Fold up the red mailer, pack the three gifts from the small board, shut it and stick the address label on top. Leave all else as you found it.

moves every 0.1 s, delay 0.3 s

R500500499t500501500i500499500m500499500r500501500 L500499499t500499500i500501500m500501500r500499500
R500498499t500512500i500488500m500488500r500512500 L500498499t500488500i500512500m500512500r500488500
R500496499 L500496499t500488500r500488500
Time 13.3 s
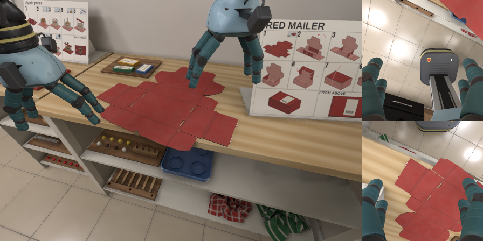C542 R519540328500600500401500487112t519434631i519566631m481566631r481434631e575501279 L437554313500600500599500513112t519566631i519434631m481434631r481566631e390514254 E492542

Rt500511499i500489499m500489499r500511499 L501496499t500489500i500511500m500511500r500489500
R501497499t500511499i500490499m500490499r500510499 Lt500489500i500511500m500511500r500489500
Rt500512500i500489500m500489500r500511500 Lt500489500i500511500m500511500r500489500
Rt500513500i500488500m500488500r500512500 Lt500489500i500511500m500511500r500489500
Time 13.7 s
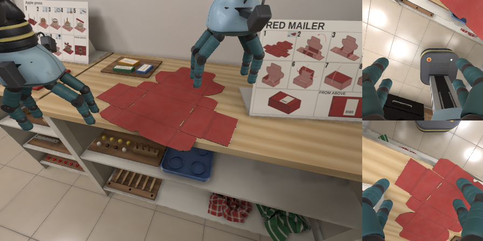C542 R518539328500600500401500487094t519445631i519555632m481555632r481445632e575501279 L437553313500600500599500513094t519555631i519444631m481444631r481556631e390514254 E492542

Rt500513500i500488500m500488500r500512500 Lt500489500i500511500m500511500r500489500
Rt500512500i500488500m500488500r500512500 Lt500489500i500511500m500511500r500489500
Rt500512500i500488500m500488500r500512500 Lt500489500i500511500m500511500r500489500
Rt500512500i500488500m500488500r500512500 Lt500488500i500511500m500511500r500488500
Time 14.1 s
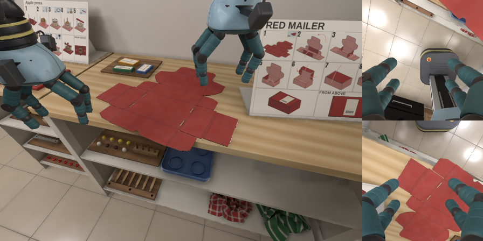C542 R519539328500600500401500487066t519460631i519543631m481543631r481457631e575501279 L437553313500600500599500513069t519541631i519456631m481456631r481544631e391513254 E492542

Rt500512500i500488500m500488500r500512500 Lt500488500i500512500m500512500r500488500
R501499498t500510500i500488500m500488500r500512500 L500499498t500487499i500513499m500513499r500487499
Rt500505500i500489500m500489500r500511500 Lt500494499i500513499m500513499r500488499
Rt500503500i500494500m500494500r500506500 Lt500495500i500506500m500506500r500494500
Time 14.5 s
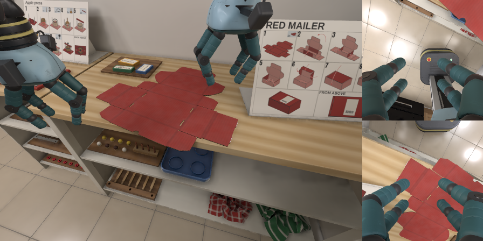C542 R519539328500600500401500487037t519476631i519529631m481529631r481471631e575501279 L437553313500600500599500513041t519527632i519469632m481469632r481530632e391513254 E492542

Ri500498499m500498499r500502499 Li500505500m500505500r500495500
Rt500507498i500492497m500492497r500508497 L501499499t500496499i500506498m500506498r500494498
Rt500501500i500498500m500498500r500502500 Lt500489496i500516494m500516494r500484494
Lt500501500i500501500m500501500r500499500
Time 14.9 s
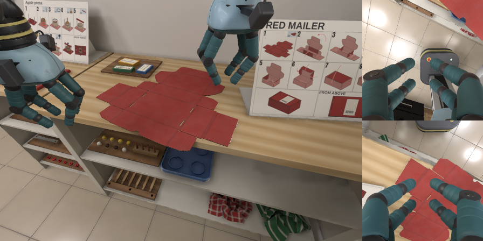C542 R519538328500600500401500487018t519483631i519518631m481518631r481482631e575501279 L437553313500600500599500513020t519517631i519481631m481481631r481519631e391513254 E492542

Rt500497501 Li500496502m500496502r500504502
R500497499 L500497499t500505502
R500494499e499494501 L500494499e500494501
R500489499e499489501 L500489499e500489501
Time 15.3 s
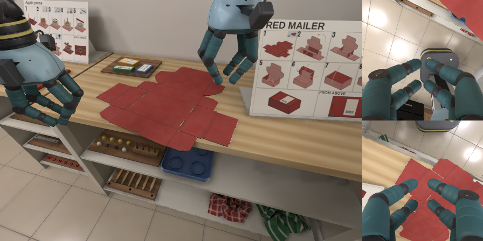C542 R519538328500600500401500487014t519485631i519515631m481515631r481485631e575501279 L437553313500600500599500513007t519513630i519489629m481489629r481511629e391513254 E492542

R500484498e500483501 L501484499e500483501
R501479498e500479501 L501479499e500479501
R501474499e500475501 L501474499e501475501
R501470499e499472501 L500470499e501471501
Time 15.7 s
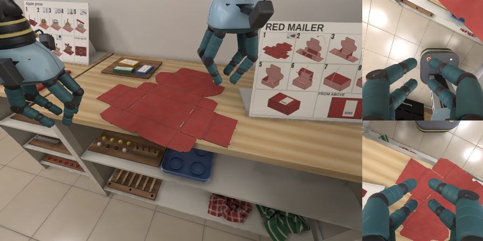C542 R519538328500600500401500487015t519484631i519516631m481516631r481484631e575502279 L437553313500600500599500513015t519516631i519484631m481484631r481516631e391514254 E492542

R500465499e498470500 L500465499e502469501
R500464499e497469500 L500464499e502469501
R500466499e498470500 L501466499e501469501
R501468499e499470501 L501468499e501470501
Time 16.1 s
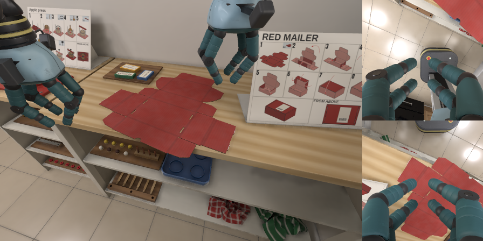C542 R519538328500600500401500487015t519484631i519516631m481516631r481484631e575502279 L437552313500600500599500513015t519516631i519484631m481484631r481516631e391515254 E492542

R501469499e499470501 L501469499e501470501
R501469499e499471501 L500469499e501470501
R501471499e499471501 L500471499e500471501
R500470499e499471501 L500470499e500471501
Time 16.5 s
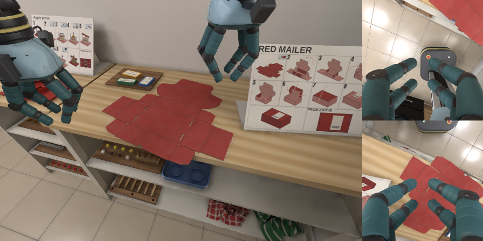C542 R519537328500600500401500487015t519484631i519516631m481516631r481484631e574502279 L437551313500600500599500513015t519516631i519484631m481484631r481516631e391514254 E492542

R500471499e500471501 L500471499e500471501
R500470499e499471501 L501470499e501470501
R501471499e500471501 L501471499e501471501
R501471499e500471501 L501471499e500471501
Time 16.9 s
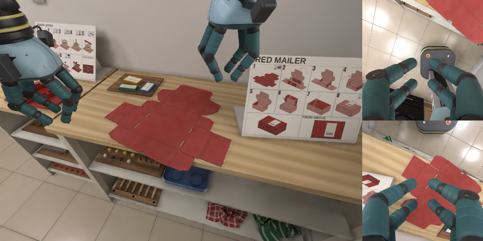C542 R519537328500600500401500487015t519484631i519516631m481516631r481484631e574502278 L437551313500600500599500513015t519516631i519484631m481484631r481516631e391514254 E492542

R501470499e500470501 L501470499e500470501
R501468499e499470501 L500468499e500469501
R500469498e499470501 L500469499e501469500
R500470498e499471501 L500470498e500470500
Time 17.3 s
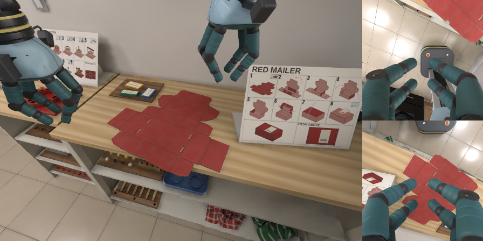C542 R519537328500600500401500487015t519484631i519516631m481516631r481484631e574502278 L437551313500600500599500513015t519516631i519484631m481484631r481516631e391514254 E492542

R500470498e499471501 L501470498e501471501
R501471499e499471501 L501470498e500471501
R501470499e499471501 L501469499e501471501
R501471499e499471501 L500471499e500471501
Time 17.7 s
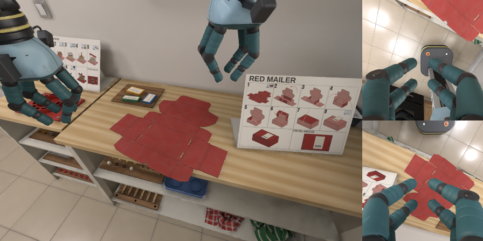C542 R519537328500600500401500487015t519484631i519516631m481516631r481484631e575502278 L437551313500600500599500513015t519516631i519484631m481484631r481516631e391514254 E492542

R501470499e499471501 L500471499e500471501
R500470499e499471501 L500471499e500471501
R500470499e499471501 L501470499e501471501
R500471499e499471501 L501471499e501471501
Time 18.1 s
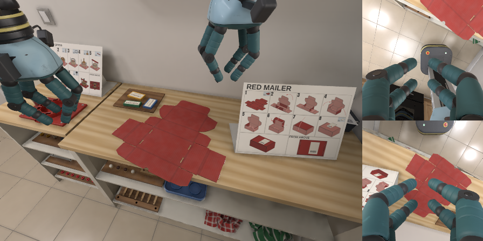C542 R519537328500600500401500487015t519484631i519516631m481516631r481484631e574502278 L437551313500600500599500513015t519516631i519484631m481484631r481516631e391514254 E492542

R501471499e499471501 L501470499e501471501
R501471498e500471501 L500470499e500471501
R501470498e500471501 L500469499e500470501
R501470498e500470501 L500470499e500470501
